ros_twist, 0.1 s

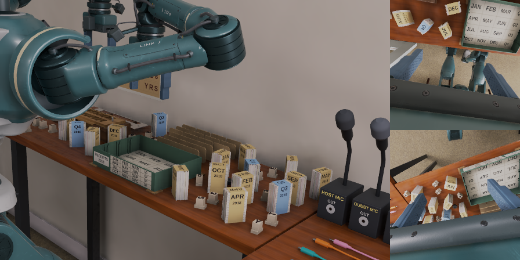R 315 -161 1092, 0 0 -100, 0 100 0, 110. L 384 164 1116, 0 0 -100, 0 -100 0, 110. Base. Camera -430 -1113 1377, 66 69 -30, 73 -68 5

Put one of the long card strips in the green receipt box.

right_twist: {linear: {x: 0.000, y: 0.000, z: 0.000}, angular: {x: 0.00, y: 0.00, z: 0.00}}
right_gripper: {position: 0.110}
left_twist: {linear: {x: 0.000, y: 0.000, z: 0.000}, angular: {x: 0.00, y: 0.00, z: 0.00}}
left_gripper: {position: 0.110}
cmd_vel: {linear: {x: 0.210, y: -0.096}, angular: {z: 0.22}}
